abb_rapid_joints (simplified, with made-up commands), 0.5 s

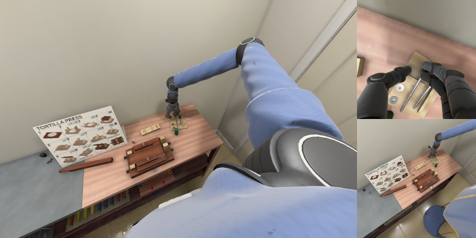R joints 92 47 -121 101 -57 -15 -137, 774 -356 924, 19 -6 -98, 15 -99 8, 22, tips 0 -23 176, 15 22 178, -15 21 177. Torso joints 891. Base. Head -30 49. Camera 126 -47 1703, 57 -32 -76, -50 -87 0
MoveAbsJ [91.8,47.4,-120.7,101.0,-56.7,-15.0,-137.4], v10, fine, tool0;
g_MoveTo 22.3;
Set_thumb [0.0,-23.3,176.4];
Set_index [15.2,21.9,178.0];
Set_middle [-15.2,21.0,177.4];
Set_torso [890.8];
Set_base [0.0,0.0,0.0];
Set_head [-29.8,48.7];

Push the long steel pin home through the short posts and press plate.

MoveAbsJ [91.5,46.4,-120.3,96.8,-56.2,-12.9,-140.0], v60, fine, tool0;
g_MoveTo 23.1;
Set_thumb [0.0,-23.6,176.5];
Set_index [15.2,21.8,177.8];
Set_middle [-15.2,22.1,177.7];
Set_base [0.2,-0.1,0.0];
